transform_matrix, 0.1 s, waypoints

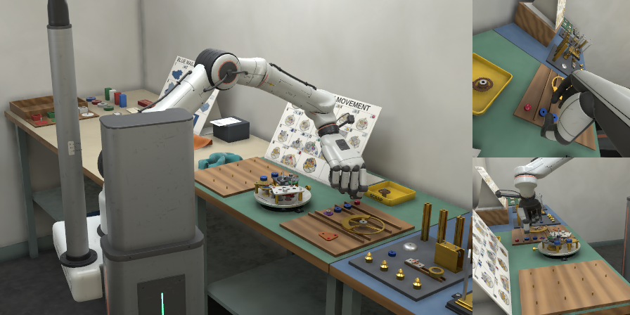R 86 -679 49, 0 2 -100, -99 -12 0, 15, tips 25 41 155, 24 93 157, 9 62 105, -14 57 94, -30 56 85. Base. Camera -1591 372 872, 87 -36 -34, -38 -92 0
matrix: 0.120 -0.993 -0.001 0.086 -0.993 -0.120 0.020 -0.679 -0.020 -0.001 -1.000 0.049; gripper: 0.015; thumb: 0.025 0.041 0.155; index: 0.024 0.093 0.157; middle: 0.009 0.062 0.105; ring: -0.014 0.057 0.094; little: -0.030 0.056 0.085
base: 0.000 0.000 0.000

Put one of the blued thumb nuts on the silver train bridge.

matrix: 0.124 -0.992 -0.005 0.085 -0.992 -0.124 -0.001 -0.682 0.001 0.005 -1.000 0.038; thumb: 0.025 0.040 0.155; index: 0.025 0.093 0.157; ring: -0.014 0.057 0.093
